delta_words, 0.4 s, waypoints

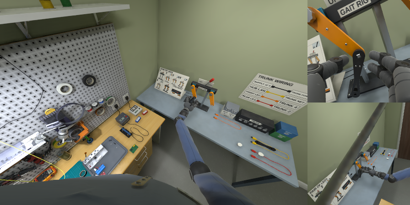R 439 812 811, 59 0 81, 72 46 -52, 43, tips 0 -34 176, 15 32 178, -15 32 178. Base. Camera 959, 0 73 69, 100 0 0

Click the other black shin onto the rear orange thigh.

R left 19 up 1 near 33 tipnear 5 tipright 1 open 1t500500500i500500500m500500500 B500500500
